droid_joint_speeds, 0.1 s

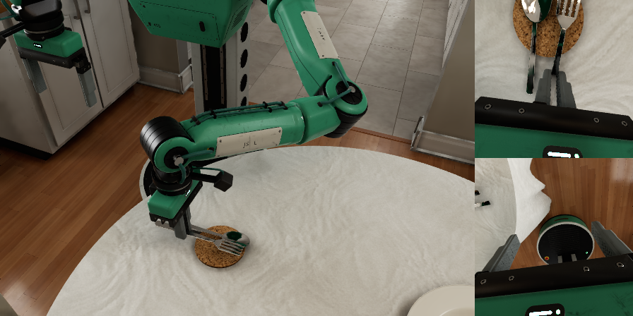R joints 101 15 -87 85 100 -96 71, 596 11 246, 0 0 -100, 0 -100 0, 110. L joints 62 39 -59 85 65 -102 129, 662 284 45, 0 5 -100, 100 0 0, 9. Torso joints 540. Camera 1088 576 673, -69 -29 -66, -39 92 0

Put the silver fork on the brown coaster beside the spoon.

[0.00, -0.01, 0.00, -0.01, 0.00, 0.00, 0.00, 0.00, -0.14, -0.02, -0.04, -0.07, -0.10, 0.17, -0.05, 1.00, -0.001]
